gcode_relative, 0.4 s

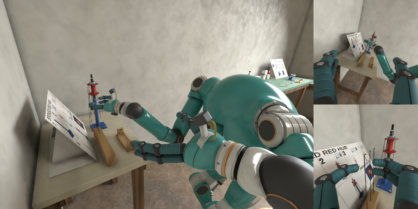R 675 -216 248, 76 -65 -1, -65 -76 1, 27, tips 0 -23 130, 12 21 130, -12 21 131. L 450 239 329, 51 -85 -11, -82 -52 21, 126, tips 0 75 145, 12 -74 147, -12 -74 147. Base. Camera 534 548 525, -20 -91 -37, -98 21 2

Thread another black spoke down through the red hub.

T1 G91 G1 X7.1 Y-5.2 Z-0.6 A0.1 B-0.2 C0.1 S24.7
T1 M100 (thumb) 0.0 2.8 0.0
T1 M100 (index) 0.0 -1.3 0.7
T1 M100 (middle) 0.0 -2.1 0.0
